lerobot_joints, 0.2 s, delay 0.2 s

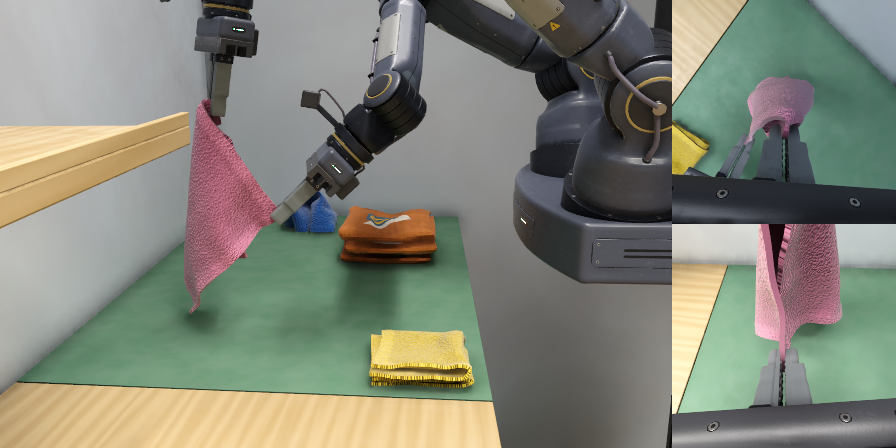R joints -20 68 31 95 63 -59 -68, 530 139 956, 72 12 -68, 16 -99 0, 3. L joints -3 48 26 60 -45 79 64, 618 131 1106, 15 7 -99, 56 -83 3, 3. Torso joints 584. Base. Camera 336 1107 1192, 11 -96 -25, -99 -11 -2
{"right_j1.pos": -20.3, "right_j2.pos": 68.3, "right_j3.pos": 31.2, "right_j4.pos": 95.2, "right_j5.pos": 62.6, "right_j6.pos": -58.7, "right_j7.pos": -68.3, "right_grip.pos": 2, "left_j1.pos": -3.2, "left_j2.pos": 47.5, "left_j3.pos": 25.6, "left_j4.pos": 60.4, "left_j5.pos": -44.9, "left_j6.pos": 79.4, "left_j7.pos": 64.4, "left_grip.pos": 2, "t1.pos": 584.5, "forward.pos": 0.0, "left.pos": 0.0, "turn_left.pos": 0.0}

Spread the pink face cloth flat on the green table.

{"right_j1.pos": -20.3, "right_j2.pos": 65.2, "right_j3.pos": 32.5, "right_j4.pos": 99.8, "right_j5.pos": 65.2, "right_j6.pos": -58.8, "right_j7.pos": -69.1, "right_grip.pos": 0, "left_j1.pos": -4.3, "left_j2.pos": 47.7, "left_j3.pos": 23.2, "left_j4.pos": 60.0, "left_j5.pos": -42.9, "left_j6.pos": 78.9, "left_j7.pos": 76.3, "left_grip.pos": 1, "t1.pos": 584.5, "forward.pos": 0.0, "left.pos": 0.0, "turn_left.pos": 0.0}
